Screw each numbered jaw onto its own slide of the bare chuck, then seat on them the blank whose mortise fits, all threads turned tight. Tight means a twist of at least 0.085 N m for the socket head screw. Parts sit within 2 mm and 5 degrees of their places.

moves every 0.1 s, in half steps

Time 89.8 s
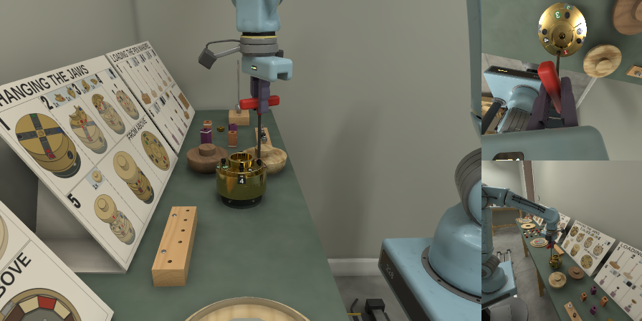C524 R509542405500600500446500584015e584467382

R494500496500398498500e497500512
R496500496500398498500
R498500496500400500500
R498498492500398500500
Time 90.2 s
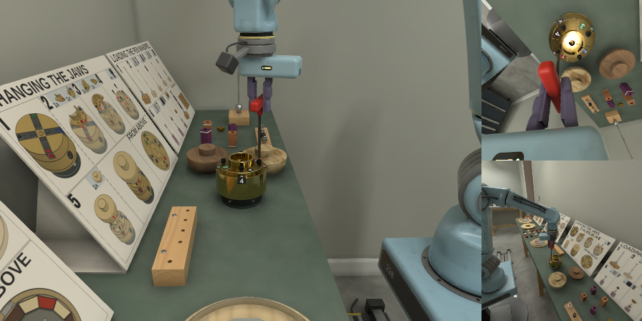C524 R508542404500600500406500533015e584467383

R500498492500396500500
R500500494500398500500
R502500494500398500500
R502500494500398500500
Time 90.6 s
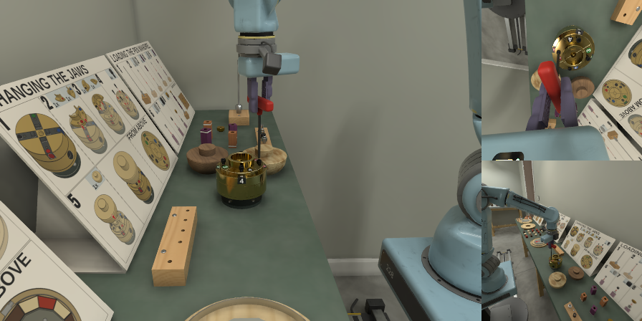C524 R508542403500600500409500458015e584467384

R504500496500396500500
R504500496500398500500
R506498496500400500500
R506498498500402500500
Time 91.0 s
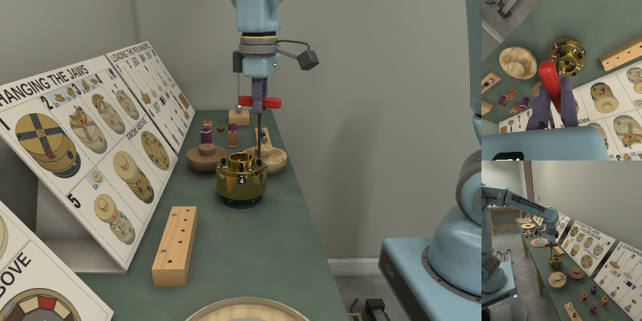C524 R509542402500600500473500404015e585467384

R506500498500402500500
R506500500500402500500
R506500500500402500500
R506500502500402502500
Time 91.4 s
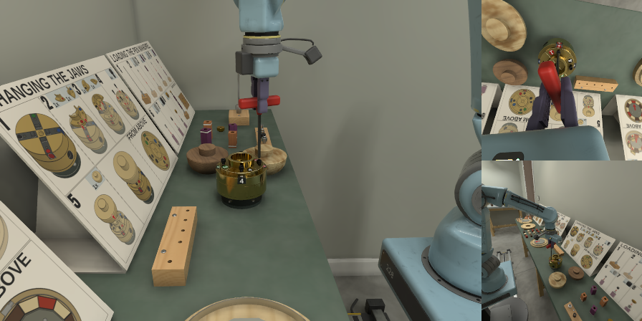C524 R511542402500600500544500410015e586467384

R506500504500402502500e510500507
R506498504500402500500
R504500506500402500500
R502500504500402500500
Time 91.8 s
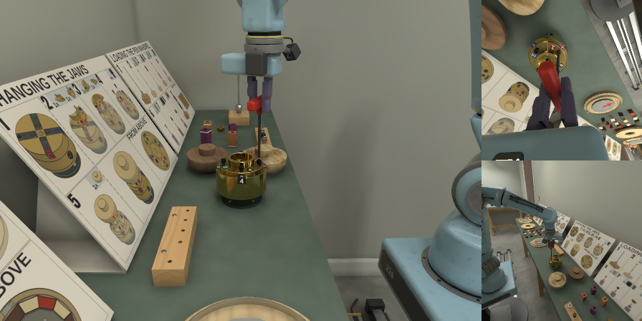C524 R512542403500600500593500463015e588467385

R502502506500400500500
R500502506500404500500
R500502506500436500500
R500500502500474500500
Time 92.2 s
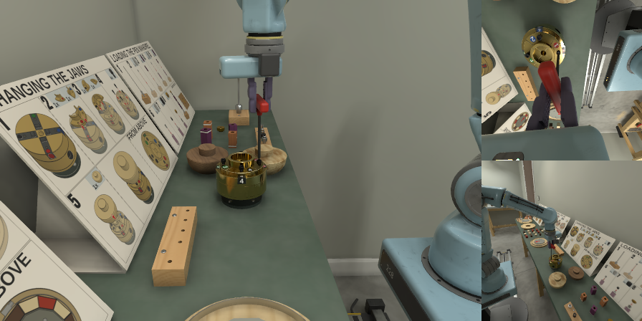C524 R512542404500600500598500519015e588467386

hold
hold
R500508500
R500514498500502500500
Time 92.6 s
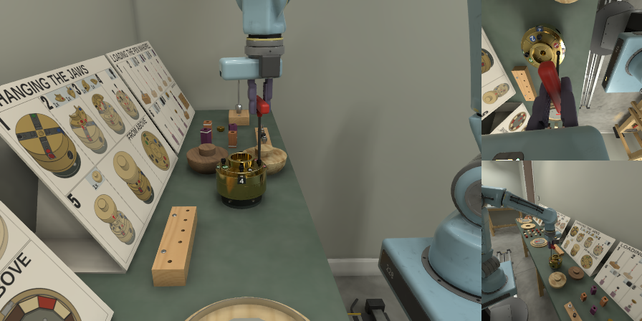C524 R512543404500600500598500520015e588467386

R500510498500512500500
R500502498500528500500
R500502496500556500500
R500502494500582500500
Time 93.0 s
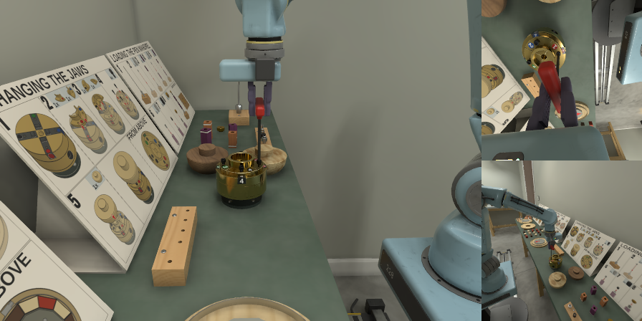C524 R512544403500600500599500489015e587467386

R498502494500596500500
R496502494500598500500
R496502496500598500500
R496502496500598500500
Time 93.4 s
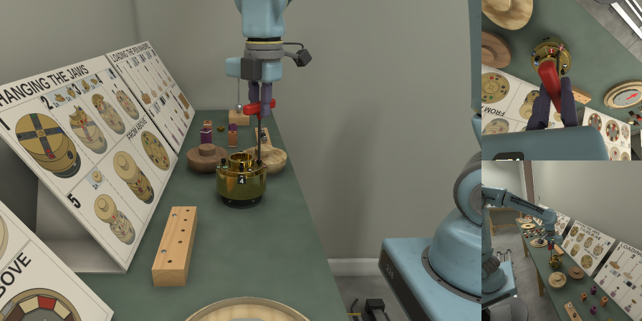C524 R511544402500600500572500431015e587467384

R494502496500598500500
R494502498500598500500
R494502500500598500500
R492502502500598500500
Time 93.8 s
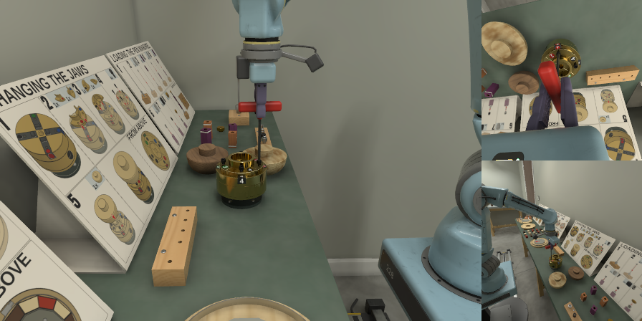C524 R510544401500600500498500400015e586467384

R492502502500598500500
R494502504500600500500
R494502504500600500500
R494502506500602500500e496502506
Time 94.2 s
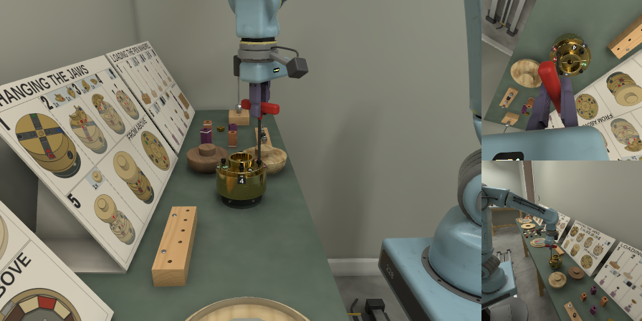C524 R509544402500600500431500428015e584467383

R496502506500604500500
R498502508500604500500
R498502508500602500500
R500502508500604500500
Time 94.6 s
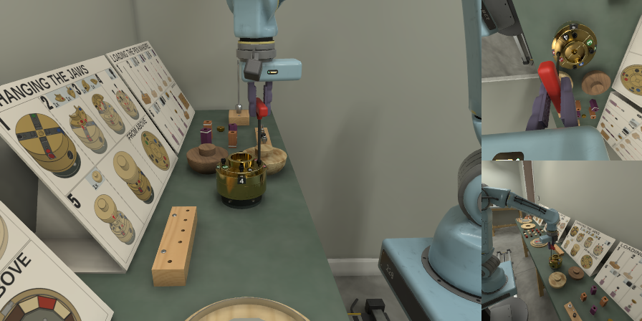C524 R508544403500600500400500497015e583468384

R502502508500604500500
R502502506500604500500
R504502506500602500500
R504502506500602500500
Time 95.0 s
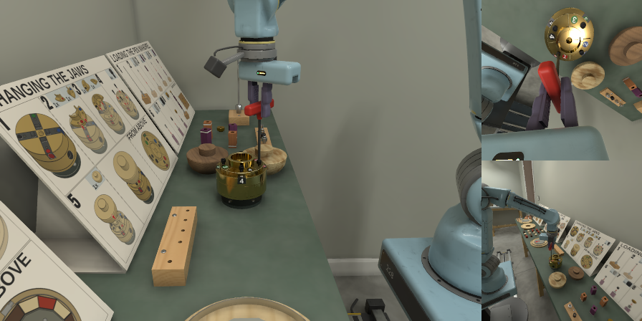C524 R509544405500600500426500567015e583467383

R506502506500602500500
R506502504500604500500
R506502502500598500500
R506502502500584500500
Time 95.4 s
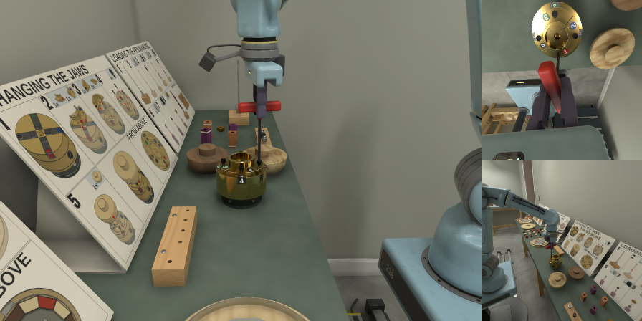C524 R510544405500600500490500599015e583467381

R506502500500572500500
R504502500500568500500
R504502500500556500500
R502502500500532500500
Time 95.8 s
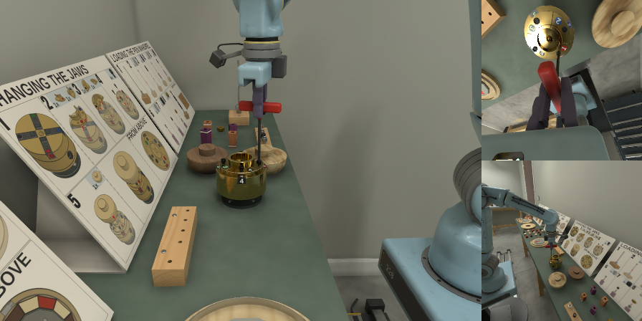C524 R511544405500600500532500595015e584467381

R502502500500512500500
R500502500
hold
R500502500500496500500
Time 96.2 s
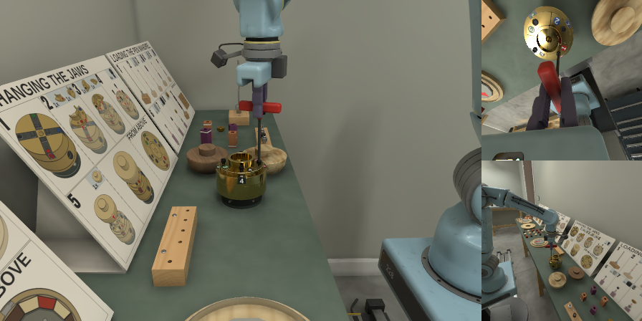C524 R511544405500600500533500594015e584467381

R500502500500480500500
R498502500500472500500
R498502500500480498500
hold
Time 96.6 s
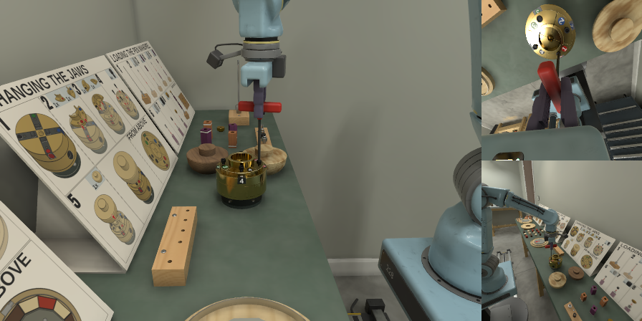C524 R510544405500600500520500598015e584467381

hold
R500494500
R500484500500492500500
R500480500500458500500
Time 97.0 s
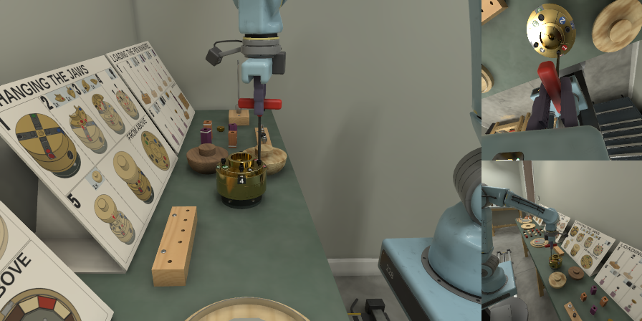C524 R510542405500600500518500598015e584467381

R498484500500420500500
R494486500500402500500
R492488500500400500500
R490490499500400500500e495502512
